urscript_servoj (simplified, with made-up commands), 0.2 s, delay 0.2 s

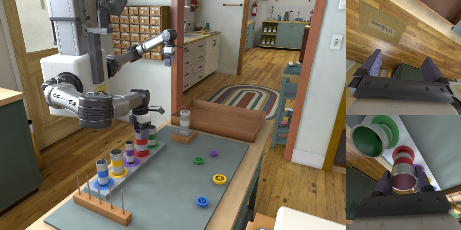R joints 99 42 -105 133 -91 79 43, 365 -145 957, 0 0 -100, 73 -68 0, 54. L joints -8 89 35 113 100 -115 24, 345 517 1135, 0 0 -100, 0 -100 0, 94. Torso joints 459. Base. Camera 729 -1152 1513, -19 90 -40, 98 21 0
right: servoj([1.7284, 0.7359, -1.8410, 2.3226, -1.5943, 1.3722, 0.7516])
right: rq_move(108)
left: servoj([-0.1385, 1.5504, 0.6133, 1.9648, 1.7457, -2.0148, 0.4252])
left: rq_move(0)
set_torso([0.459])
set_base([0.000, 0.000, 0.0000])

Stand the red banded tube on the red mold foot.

right: servoj([1.7110, 0.7286, -1.8758, 2.3189, -1.6353, 1.3451, 0.7599])
right: rq_move(122)
left: servoj([-0.1381, 1.5507, 0.6137, 1.9641, 1.7458, -2.0158, 0.4245])
set_base([0.000, 0.000, -0.0002])
